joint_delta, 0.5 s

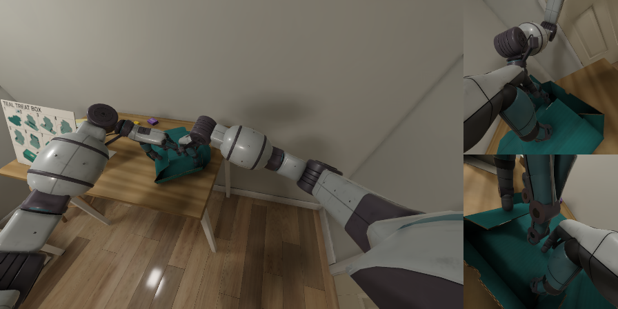R joints 69 32 -49 103 35 -74 33, 762 -58 21, -1 4 -100, 95 32 1, 43, tips 20 16 152, 22 103 154, 8 54 93. L joints 77 26 -42 82 96 -87 -71, 738 29 103, 3 -26 -97, 34 91 -23, 46, tips 21 -13 152, 21 -104 153, 8 -54 93. Torso joints 448. Base. Head -24 46. Camera 201 -33 586, 64 -28 -72, -40 -91 0

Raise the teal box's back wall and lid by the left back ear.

R497495491480504500492485t499504500i501495500m500500500 L506547522547469561646500t500500501i500501500m500500500 T499 B500500500
